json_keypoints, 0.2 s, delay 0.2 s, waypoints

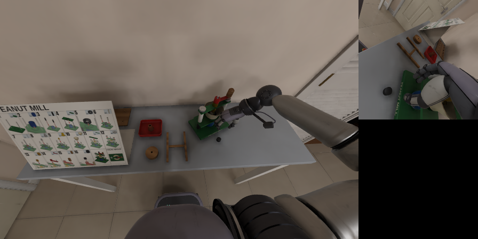R 398 -227 117, 2 -1 -100, 6 100 -1, 36, tips 13 15 104, 20 64 105, 6 63 105, -8 34 55. Base. Head -4 54. Camera 123 -7 571, 59 -4 -81, -7 -100 0
{"arm": {"points": [396.1, -226.4, 237.1, 396.3, -255.4, 117.4, 399.7, -199.5, 116.9], "thumb": [13.0, 15.0, 104.3], "index": [20.0, 63.6, 105.4], "middle": [5.5, 63.5, 105.1], "ring": [-8.3, 33.8, 55.1]}, "base": [0.0, 0.0, 0.000], "head": [-0.066, 0.942]}

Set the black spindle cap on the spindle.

{"arm": {"points": [390.6, -230.3, 170.2, 387.5, -258.1, 50.1, 393.4, -202.1, 50.2], "thumb": [12.7, 14.2, 104.3], "index": [19.9, 63.6, 105.4], "middle": [5.5, 63.0, 105.0], "ring": [-8.4, 34.2, 55.0]}, "base": [-0.1, -0.2, 0.000]}
